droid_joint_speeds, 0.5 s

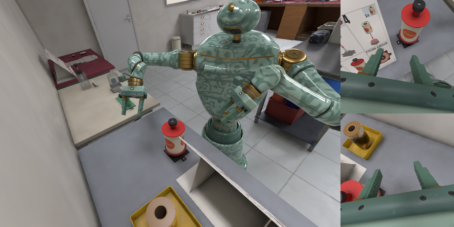R joints 121 95 -97 130 -128 71 15, 492 -397 1032, 72 7 -69, 10 -99 1, 66. L joints 82 30 -58 133 96 -94 -132, 422 -12 1032, 31 -64 -70, -94 -32 -12, 56. Torso joints 247. Base. Camera 938 -3 1457, -71 -32 -63, -34 94 -10

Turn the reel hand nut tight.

done
